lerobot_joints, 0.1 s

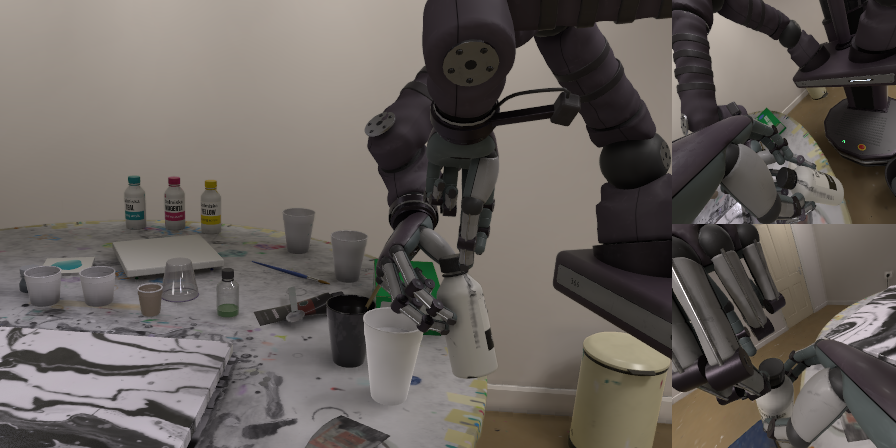R joints -28 45 -19 93 83 43 -51, 574 139 196, -32 77 -55, 93 36 -3, 42, tips 14 11 140, 25 68 142, 6 68 142, -10 36 58, -23 36 52. L joints 10 35 31 75 0 88 -100, 571 144 273, 0 0 -100, 53 85 0, 47, tips 14 -11 140, 25 -73 141, 7 -72 140, -9 -32 70, -22 -32 62. Torso joints 485. Camera 916 749 484, -29 -92 -27, -96 29 4
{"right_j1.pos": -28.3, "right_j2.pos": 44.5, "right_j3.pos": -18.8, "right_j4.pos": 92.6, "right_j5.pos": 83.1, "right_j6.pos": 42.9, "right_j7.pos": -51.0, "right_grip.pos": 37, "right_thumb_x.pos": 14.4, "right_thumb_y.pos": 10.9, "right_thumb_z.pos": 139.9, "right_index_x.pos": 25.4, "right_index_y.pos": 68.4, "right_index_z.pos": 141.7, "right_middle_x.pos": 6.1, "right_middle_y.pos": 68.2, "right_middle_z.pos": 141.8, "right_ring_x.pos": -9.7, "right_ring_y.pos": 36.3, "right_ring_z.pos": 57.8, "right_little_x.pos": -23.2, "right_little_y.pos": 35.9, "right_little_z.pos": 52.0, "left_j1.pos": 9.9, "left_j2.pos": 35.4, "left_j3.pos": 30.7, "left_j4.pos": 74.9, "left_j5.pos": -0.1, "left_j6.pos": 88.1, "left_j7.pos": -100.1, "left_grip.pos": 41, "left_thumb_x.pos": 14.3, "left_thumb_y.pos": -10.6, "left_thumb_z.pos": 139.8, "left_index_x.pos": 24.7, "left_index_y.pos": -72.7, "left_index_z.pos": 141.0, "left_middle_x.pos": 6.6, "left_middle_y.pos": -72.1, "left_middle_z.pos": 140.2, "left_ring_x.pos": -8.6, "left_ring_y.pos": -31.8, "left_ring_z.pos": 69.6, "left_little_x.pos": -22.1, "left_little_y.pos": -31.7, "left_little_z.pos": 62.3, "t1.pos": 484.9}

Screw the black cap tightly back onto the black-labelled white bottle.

{"right_j1.pos": -28.3, "right_j2.pos": 44.5, "right_j3.pos": -18.8, "right_j4.pos": 92.7, "right_j5.pos": 83.1, "right_j6.pos": 42.8, "right_j7.pos": -51.1, "right_grip.pos": 24, "right_thumb_x.pos": 20.0, "right_thumb_y.pos": 59.6, "right_thumb_z.pos": 124.8, "right_index_x.pos": 20.5, "right_index_y.pos": 40.0, "right_index_z.pos": 130.6, "right_middle_x.pos": 5.4, "right_middle_y.pos": 43.0, "right_middle_z.pos": 130.4, "right_ring_x.pos": -9.7, "right_ring_y.pos": 36.4, "right_ring_z.pos": 57.9, "right_little_x.pos": -23.2, "right_little_y.pos": 36.0, "right_little_z.pos": 52.1, "left_j1.pos": 10.1, "left_j2.pos": 31.3, "left_j3.pos": 28.8, "left_j4.pos": 78.6, "left_j5.pos": 3.2, "left_j6.pos": 80.1, "left_j7.pos": -91.6, "left_grip.pos": 46, "left_thumb_x.pos": 14.4, "left_thumb_y.pos": -8.8, "left_thumb_z.pos": 139.7, "left_index_x.pos": 23.6, "left_index_y.pos": -74.2, "left_index_z.pos": 140.7, "left_middle_x.pos": 6.5, "left_middle_y.pos": -77.0, "left_middle_z.pos": 140.3, "left_ring_x.pos": -8.7, "left_ring_y.pos": -31.8, "left_ring_z.pos": 69.9, "left_little_x.pos": -22.1, "left_little_y.pos": -31.7, "left_little_z.pos": 62.5, "t1.pos": 484.9}
